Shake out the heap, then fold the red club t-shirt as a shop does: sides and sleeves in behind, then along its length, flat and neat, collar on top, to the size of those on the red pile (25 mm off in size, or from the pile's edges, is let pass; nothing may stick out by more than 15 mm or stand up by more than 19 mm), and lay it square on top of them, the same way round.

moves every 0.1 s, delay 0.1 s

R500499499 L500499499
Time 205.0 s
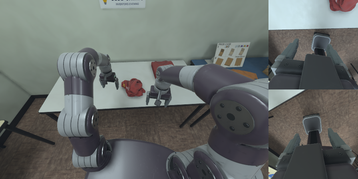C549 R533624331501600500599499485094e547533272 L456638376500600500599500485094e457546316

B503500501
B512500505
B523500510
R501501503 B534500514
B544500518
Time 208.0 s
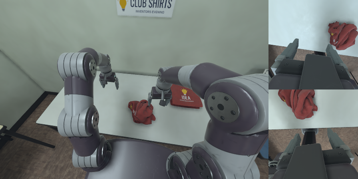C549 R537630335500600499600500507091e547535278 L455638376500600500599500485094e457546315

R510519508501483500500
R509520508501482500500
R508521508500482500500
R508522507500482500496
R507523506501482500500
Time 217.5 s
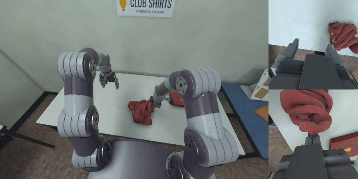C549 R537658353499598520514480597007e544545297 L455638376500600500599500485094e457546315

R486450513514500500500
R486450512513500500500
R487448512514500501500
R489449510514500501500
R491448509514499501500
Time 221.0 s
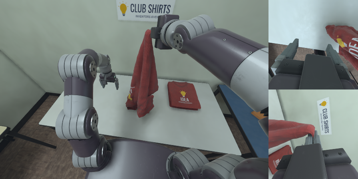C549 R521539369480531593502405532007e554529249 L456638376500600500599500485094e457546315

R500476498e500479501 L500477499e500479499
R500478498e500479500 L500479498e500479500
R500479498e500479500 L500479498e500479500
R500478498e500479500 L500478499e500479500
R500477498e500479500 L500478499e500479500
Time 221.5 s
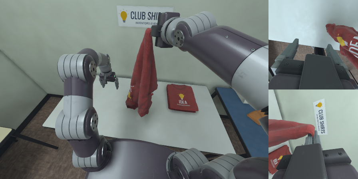C549 R521539369480531593502405532007e554529249 L455637376500600500599500485094e457546315

R501479498e500480500 L501479498e500480500
R501478498e500480500 L501478498e500479500
R500479498e500480500 L500479499e500480500
R500480498e500480500 L500480499e500481501
R500479498e500480500 L500479499e500480500
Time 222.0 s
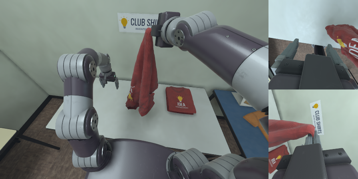C549 R521539369480531593502405532007e554530249 L455637376500600500599500485094e457546315

R501479498e500480500 L500480498e500480500
R501479498e500480500 L500479498e500480500
R500478498e500480501 L500479499e500480500
R500478498e500480501 L501479499e500480500
R500479498e500480500 L501480498e500480500
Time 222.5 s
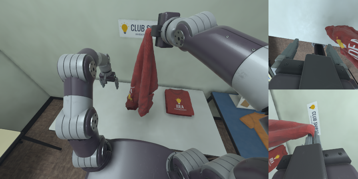C549 R521538369480531593502405532007e554529249 L455637376500600500599500485094e457546315

R501479498e500480500 L500479498e500480500
R501479498e500480500 L500479499e500480500
R500479498e500480500 L500479499e500481500
R500479498e500480500 L500479499e500480500
R500480498e500480500 L500480498e500480501
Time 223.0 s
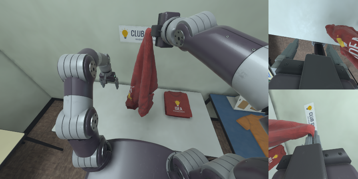C549 R521538369480531593502405532007e554529249 L455637376500600500599500485094e457546315

R500483498e500480500 L500484498e500482501
R500487498e500482499 L501487499e500484502
R501492498e500490500 L501492499e500490501
hold
hold
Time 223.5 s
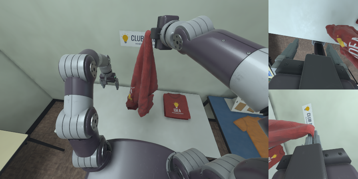C549 R521541369480531593502405532007e554531249 L456639376500600500599500485094e457548316

hold
L500498498
hold
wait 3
R500506498
R500513498
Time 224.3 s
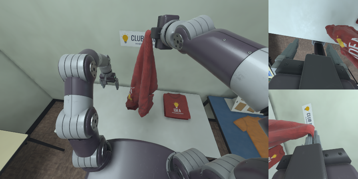C549 R521540369480531593502405532006e554531249 L455639376500600500599500485094e457548315

R500515498
R501516498
R501516498
R500515498
R500516498
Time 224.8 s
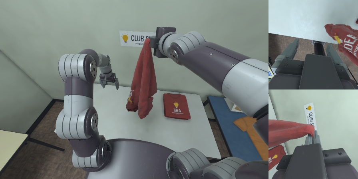C549 R522550369480531593502405532007e554531249 L455639376500600500599500485094e457548315

R500516498
R501516498
R501515498
R500516498
R500516498500501500500
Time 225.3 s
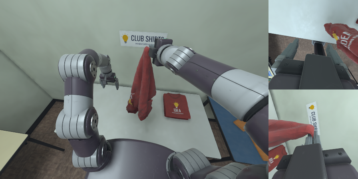C549 R522559369479531593502405532007e554532250 L455639376500600500599500485094e457548315

R500517498e499500503 Le500500500
R500517497e499493504
R499521497e498494505
R498525497e498501505
R499520498e498501506
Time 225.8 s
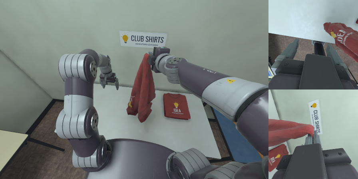C549 R522569369481531593502405532007e553532251 L456639376500600500599500485094e457548316

R500514498e498501505
R500506498
R500498498
R500489498
R500484498
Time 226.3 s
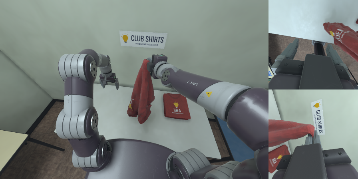C549 R522573369480531593502405532007e553532252 L455639376500600500599500485094e457548315

R500482498
R500481498
R500482498
R500481499
R500480498
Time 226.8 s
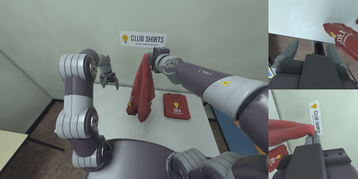C549 R522564369480531593502405532007e554530250 L456639376500600500599500485094e457548315

R500480498e501500497 Le500501500
R500479498
R499477498
R498474497
R500480498
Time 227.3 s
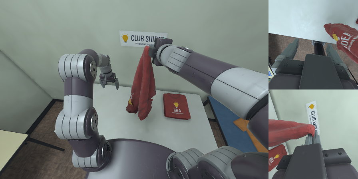C549 R522554369481531593502405532007e554530249 L455639376500600500599500485094e457548315

R501482499
R501482498
R500482498
R500482498
R500481498
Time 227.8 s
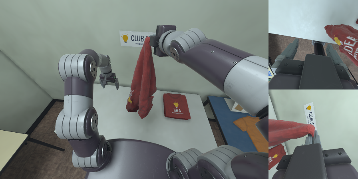C549 R521545369480531593502405532007e554530249 L455639376500600500599500485094e457548315

R501484498
R501492498
R500500498
R500508498
R501515498
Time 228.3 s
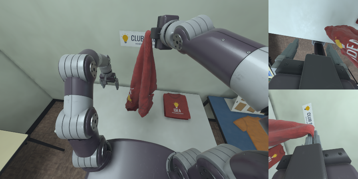C549 R521541369480531593502405532006e554530249 L456639376500600500599500485094e457548315

R501517498
R501517498
R500517498
R500517498
R500517498
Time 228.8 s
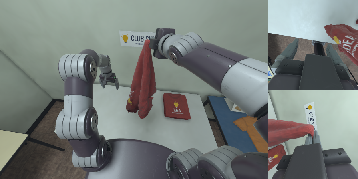C549 R521551369480531593502405532007e554530249 L455639376500600500599500485094e457548315

R501517498
R501517498
R500517497
R500517497e499501502
R500518497e499502503
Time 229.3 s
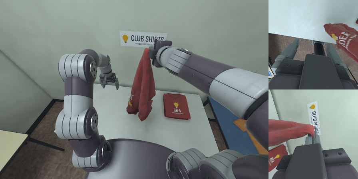C549 R522561369480532593502406533007e554531250 L455639376500600500599500485094e457548315

R500520498
R500518499
R501516498
R501516498
R500513498
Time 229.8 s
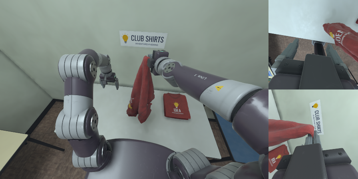C549 R522571369480531593502405532006e553533252 L455639376500600500599500485094e457548315

hold
R500496498
R500488498
R500483498
R500481498
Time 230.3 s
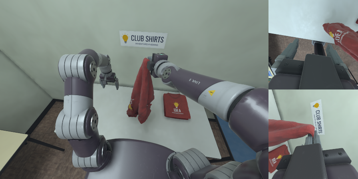C549 R522571369480531593502405532007e553532251 L455639376500600500599500485094e457548315

R500481498
R500481498
R500481499
R500480498
R500479498e501499497 Le500499501
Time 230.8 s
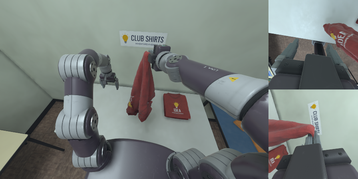C549 R522562369480531593502405532006e554529250 L456639376500600500599500485094e457547316

R500479498
R499478498
R499475497
R500481498
R500482499
